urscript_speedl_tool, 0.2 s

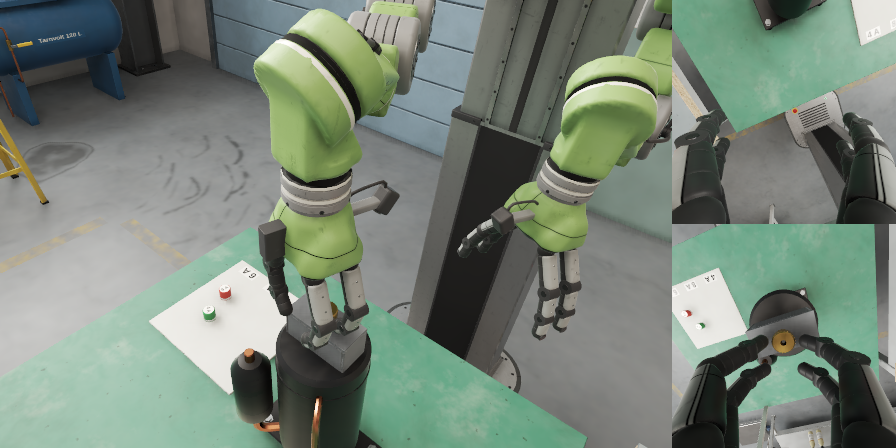R -7 374 326, 0 100 0, 56 0 -83, 33, tips 19 -25 147, 18 25 147, -18 24 146, -18 -24 146. L 253 423 433, -11 99 0, -43 -5 90, 126, tips 18 74 147, 18 -74 147, -18 -74 147, -18 74 147. Base. Camera 659, 3 61 79, 100 -5 0

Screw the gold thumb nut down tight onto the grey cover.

speedl(in_tool([0.010, 0.035, -0.001, 0.00, 0.01, -2.13]), a=5) # right
rq_move(187) # right
set_thumb([0.000, 0.000, 0.000]) # right
set_index([0.000, 0.000, 0.000]) # right
set_middle([0.000, 0.000, 0.000]) # right
set_ring([0.000, 0.000, 0.000]) # right
speedl(in_tool([0.000, 0.000, 0.000, 0.00, 0.00, 0.00]), a=5) # left
rq_move(0) # left
set_thumb([0.000, 0.000, 0.000]) # left
set_index([0.000, 0.000, 0.000]) # left
set_middle([0.000, 0.000, 0.000]) # left
set_ring([0.000, 0.000, 0.000]) # left
set_base([0.000, 0.000, 0.00])
